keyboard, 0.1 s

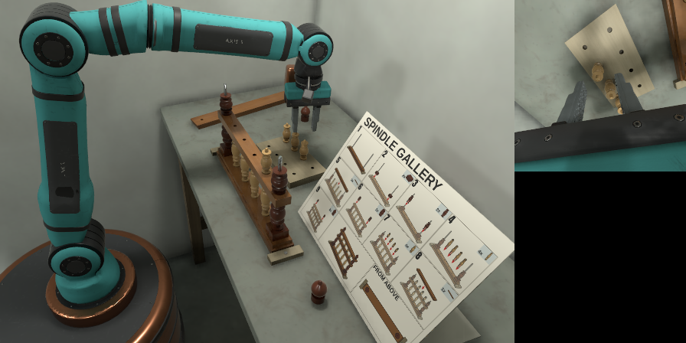R 126 581 945, -1 100 -1, -99 -1 -12, 41. Camera 718, 0 61 79, 100 0 0

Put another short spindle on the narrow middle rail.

> f2 w1
